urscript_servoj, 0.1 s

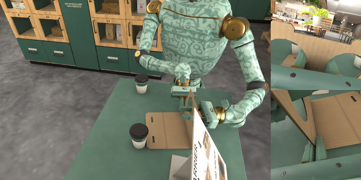R joints 63 -9 -80 87 27 -79 -105, 511 220 18, 66 49 -57, 62 -78 5, 5. L joints 24 39 -7 94 -64 49 -96, 594 252 103, 63 -77 12, -78 -63 0, 34. Torso joints 230. Base. Camera 1121 464 666, -58 -51 -63, -64 77 -3
servoj([1.1061, -0.1500, -1.3898, 1.5142, 0.4746, -1.3736, -1.8326]) # right
rq_move(244) # right
servoj([0.4229, 0.6787, -0.1280, 1.6391, -1.1094, 0.8579, -1.6735]) # left
rq_move(176) # left
set_torso([0.230])
set_base([0.000, 0.000, 0.0000])

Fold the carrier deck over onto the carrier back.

servoj([1.1072, -0.1491, -1.3894, 1.5107, 0.4806, -1.3655, -1.8365]) # right
rq_move(240) # right
servoj([0.4237, 0.6831, -0.1330, 1.6437, -1.1136, 0.8520, -1.6645]) # left
rq_move(209) # left
set_base([0.000, 0.000, -0.0001])
